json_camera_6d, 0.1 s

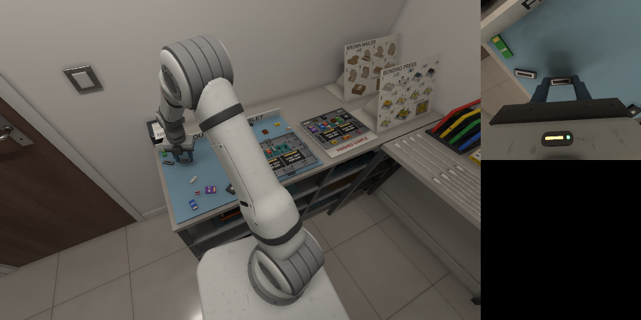R -238 -4 829, 0 62 79, 100 -4 3, 47. Base. Head -17 52. Camera 697, 0 -62 -78
{"arm": {"position": [-0.238, -0.004, 0.829], "rotation": [-0.050, -0.785, 0.617, 0.999, -0.038, 0.033], "gripper": 0.047}, "base": [0.000, 0.000, 0.000], "head": [-0.299, 0.899]}

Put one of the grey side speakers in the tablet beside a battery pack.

{"arm": {"position": [-0.211, -0.009, 0.818], "rotation": [0.057, -0.781, 0.621, 0.998, 0.046, -0.035], "gripper": 0.041}, "base": [0.000, 0.000, 0.000], "head": [-0.299, 0.899]}
